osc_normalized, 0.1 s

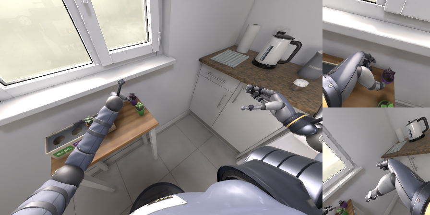R 307 -465 295, 78 56 -26, 61 -76 20, 96, tips 15 -12 123, 21 106 124, 4 106 125, -13 107 122, -28 104 102. L 684 21 120, 50 -51 -70, -71 -70 0, 49, tips 15 -3 124, 15 -90 125, 6 -44 74, -10 -40 66, -21 -39 60. Base. Camera 124 -27 591, 63 -23 -75, -34 -94 0

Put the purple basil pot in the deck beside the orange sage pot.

[0.000, 0.000, 0.000, 0.000, 0.000, 0.000, -1.00, 0.000, 0.000, 0.000, 0.000, 0.000, 0.000, 0.000, 0.000, 0.000, 0.000, 0.000, 0.000, 0.000, 0.000, 0.000, 0.029, -0.038, -0.023, 0.000, 0.000, 0.000, -0.01, 0.000, 0.000, 0.000, 0.000, 0.000, 0.000, 0.000, 0.000, 0.000, 0.000, 0.000, 0.000, 0.000, 0.000, 0.000, 0.000, 0.000, 0.000]
